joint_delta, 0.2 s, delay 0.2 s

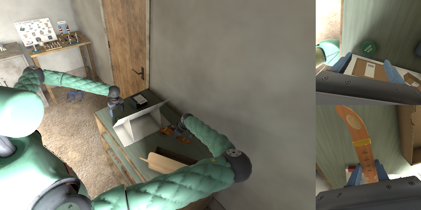R joints 92 32 -119 89 108 -49 -50, 832 -89 109, -3 30 -95, -99 -13 -1, 35. L joints 75 64 -96 110 76 -74 -53, 690 384 114, 0 0 -100, 98 -19 0, 86. Torso joints 898. Base. Camera 118 -488 1135, 57 46 -68, 66 -75 4

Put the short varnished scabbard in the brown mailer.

R516587478613464501460494 L496498498496497505499500 T507 B500500500
